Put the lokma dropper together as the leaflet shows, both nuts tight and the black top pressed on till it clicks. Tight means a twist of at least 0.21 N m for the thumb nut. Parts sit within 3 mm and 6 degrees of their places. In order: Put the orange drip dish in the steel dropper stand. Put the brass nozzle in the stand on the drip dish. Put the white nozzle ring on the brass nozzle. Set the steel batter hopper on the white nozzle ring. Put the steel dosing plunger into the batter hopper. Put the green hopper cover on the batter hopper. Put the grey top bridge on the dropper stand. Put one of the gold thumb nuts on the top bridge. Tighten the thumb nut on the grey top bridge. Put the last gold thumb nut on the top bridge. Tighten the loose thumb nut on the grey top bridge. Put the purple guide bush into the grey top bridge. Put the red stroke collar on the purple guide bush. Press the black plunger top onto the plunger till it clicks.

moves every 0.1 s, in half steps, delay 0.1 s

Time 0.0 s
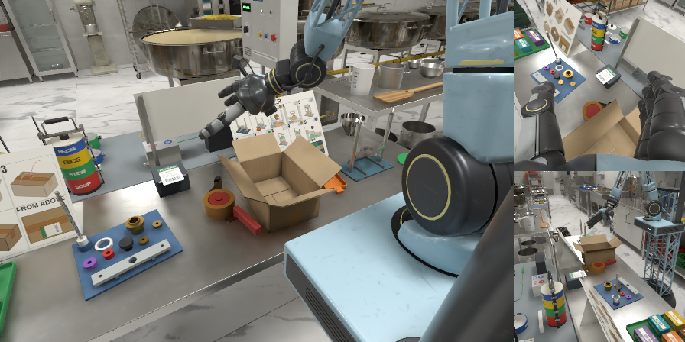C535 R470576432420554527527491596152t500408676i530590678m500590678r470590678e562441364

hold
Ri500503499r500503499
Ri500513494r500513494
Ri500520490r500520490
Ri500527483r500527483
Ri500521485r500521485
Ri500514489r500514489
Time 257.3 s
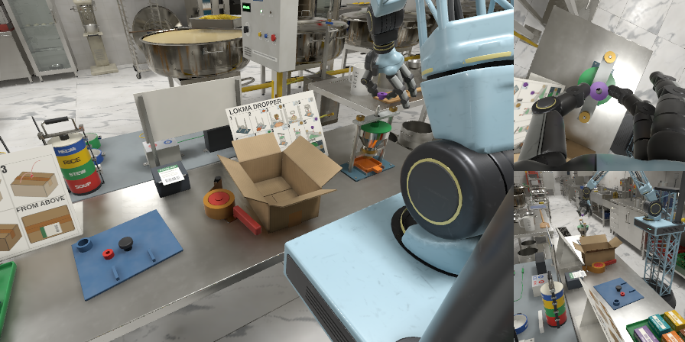C535 R609588498529591530573499432028t500473676i530595676m500524678r470594676e559454391

Ri500506497r500506497
R500502498
hold
R500500500
hold
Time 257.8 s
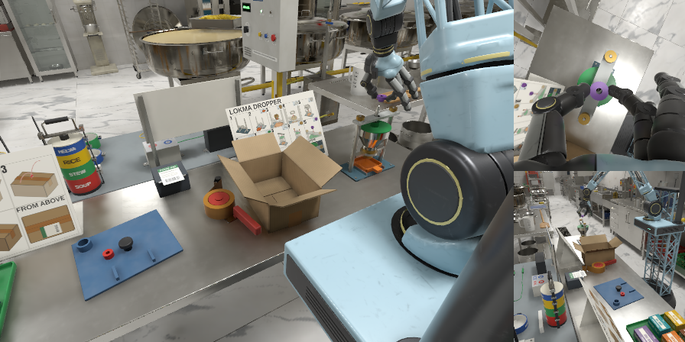C535 R609589498529591530573499432028t500473676i530601673m500524678r470601673e559454391

Ri500501499r500502499
R500500500
R496510501501500498500
R494518501
R494520501m500493498
R500514500
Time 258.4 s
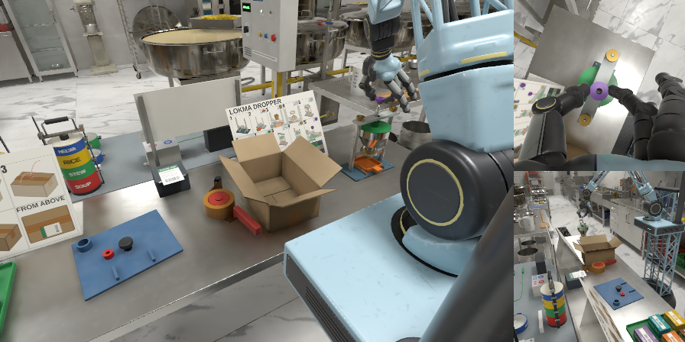C535 R608591498530590531573498432028t500473676i530602672m500524678r470602672e557455392

R502512500
R500512500
hold
hold
hold
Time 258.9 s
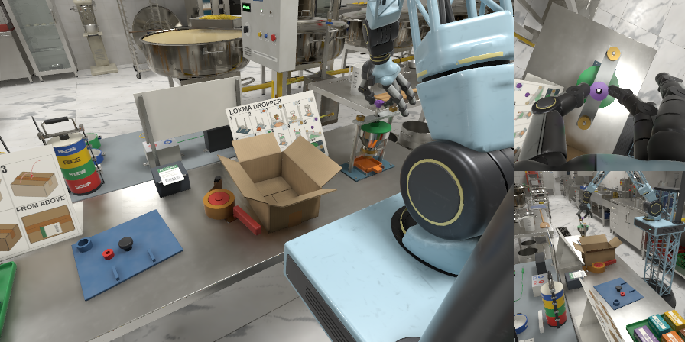C535 R608594498530590530573498432028t500473676i530602672m500524678r470602672e556456394

hold
R500514500e504504507
R500528500e502510516
R500534500e498514519
R500534498e497514519
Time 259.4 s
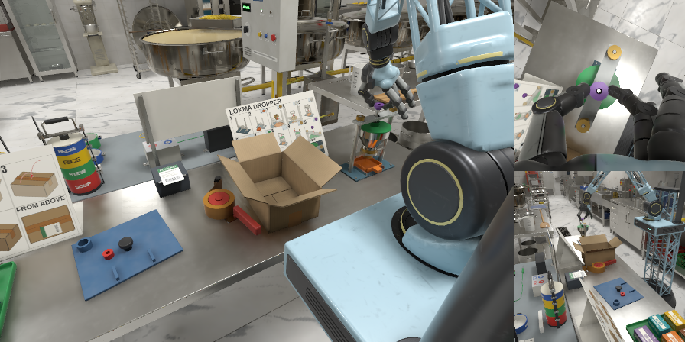C535 R608598498530590530573498432028t500472676i530602672m500524678r470602672e557457396

R500524498e498510515
R500516500e498506509
R500512500e498504507
R500512500e498504507
R500510500e499504506
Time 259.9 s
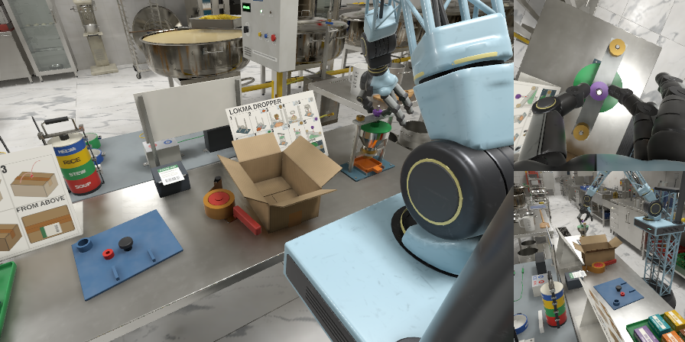C535 R608603498530590531573498432028t500473676i530602672m500524678r470602672e556460400

R500510500e499504504
Re499502502
R498504500t500505499i500499501m500491498r500499501
Rt500506498i500497502m500490497r500496502
Rt500507498i500495503m500488496r500495503
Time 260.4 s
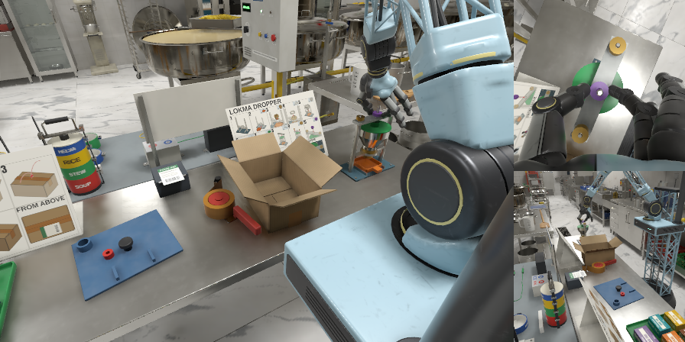C535 R608605498531590530573498432028t500473676i530601673m500525678r470601673e556460401

Rt500505498i500497502m500490497r500497502
Rt500502500i500501499m500497499r500501499
Rt500499500i500503498m500501500r500503498
Ri500503498
Rt500498500
Rm500501500
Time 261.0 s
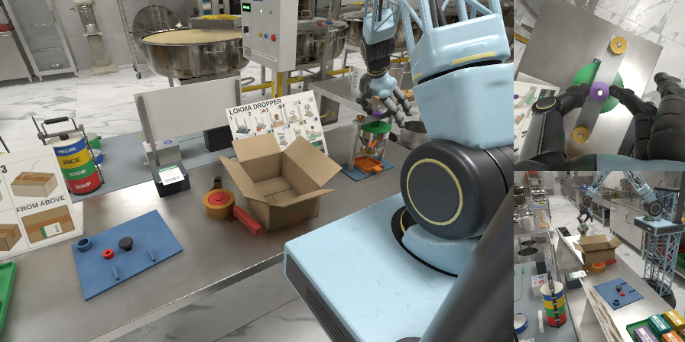C535 R608605498531590530573498432031t500472676i530601673m500526678r470601673e556461401

Rt500496500m500503500r500501500
Rt500493500i500508496m500508500r500508496
Rt500493500i500513492m500510500r500514492
Ri500514491m500507500r500516489
Ri500513491m500502500r500513490
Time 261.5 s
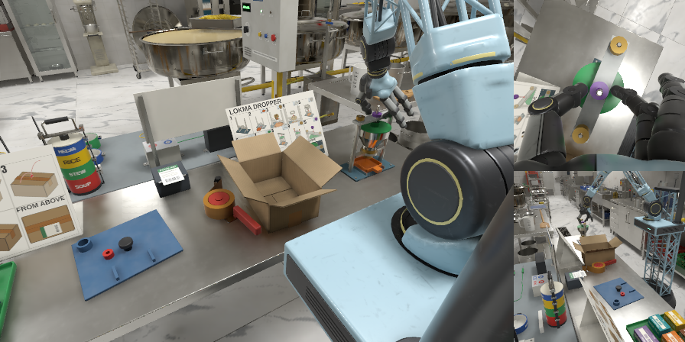C535 R608605498530590531573498432046t500465676i530610667m500534678r470612667e556461401

Ri500509493r500509492
R500496500i500507494r500506495
R498480499i500505496
R490462494t500502500m500499500r500502498
R473458484500498500500m500498500
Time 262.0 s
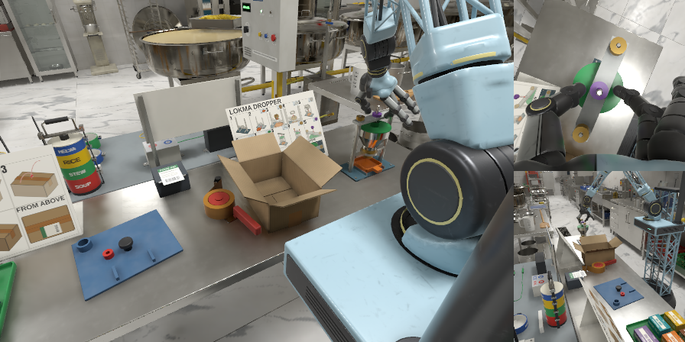C535 R608602498530590531573498432048t500464676i530624657m500535678r470624657e555458398

R453466475500496500500t500506499i500497503m500491498r500497502
R429482464500494500500t500501500i500499500m500498500r500501500e472476453
R412496454500494500500t500504499i500499501m500495499r500500501e466478453
R407502449500494500500t500499500i500502498m500502501r500502499e460482454
R408502451499492502500m500502501e458484455
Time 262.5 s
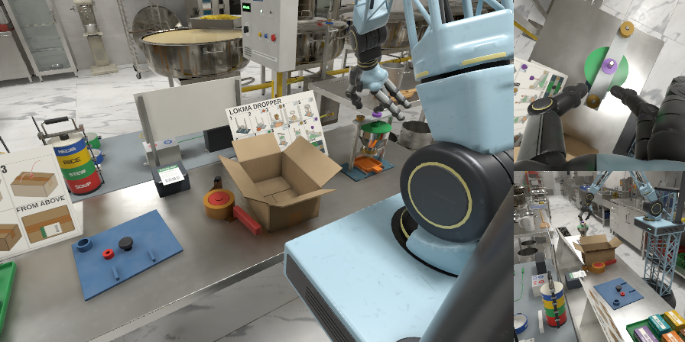C535 R591596489529590533576499435039t500467675i530622660m500529677r470625657e547452386

R403504450499492502500i500503497e458486453
R398502447498492500500e459486450
R395502443498492500500i500503497
R395504443498490500500
R398504445498490500500
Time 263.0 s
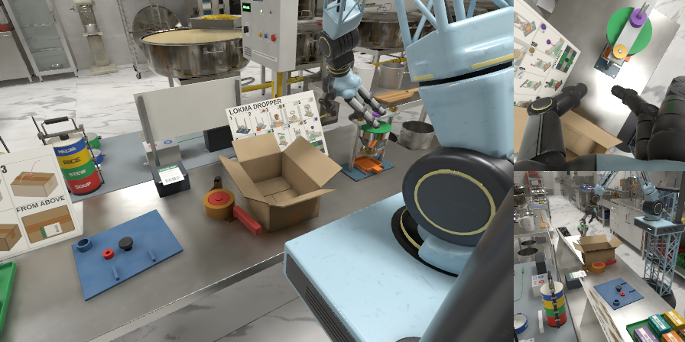C535 R566597476526591534581499441042t500466675i530622659m500532678r470625657e538449375

R396502445499492502500
R394502444499492502500
R393504442498492500500e474496453
R391504442498484500500e483494455
R391502440498470500500
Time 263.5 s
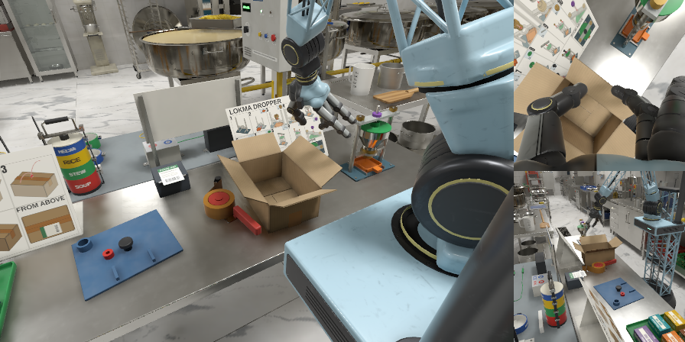C535 R538598462522591535585500447042t500466675i530622659m500532678r470625657e528448361

R390502438498458500500
R388504437500450502500
R386504439500446502500
R388502439500446500500
R390502438498446500500
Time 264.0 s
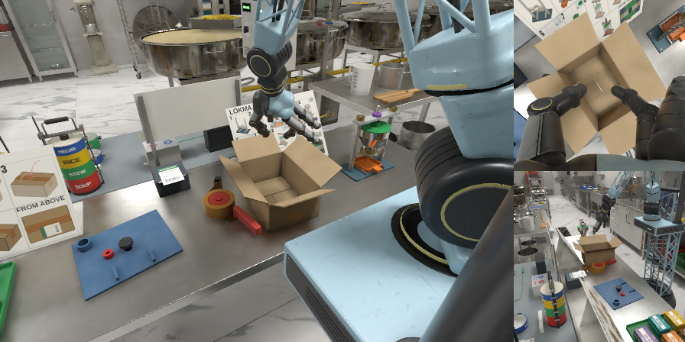C535 R504599444506591541599499488042t500466675i530622659m500532678r470625657e527445348

R390504438499446502500
R391506440499446502500
R388508439500446502500
R389514441500446502500
R389522441499444502500
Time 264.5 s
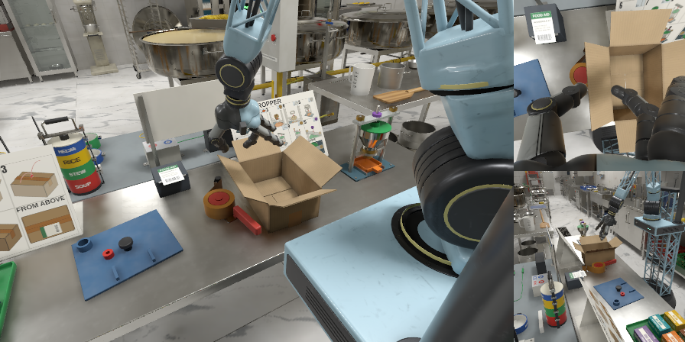C535 R473600428486591539593499537042t500466675i530622659m500532678r470625657e526445346

R392528444499446502500
R394536446499448504500
R394542444499448504500
R394550446501450504500
R397556449501452506500
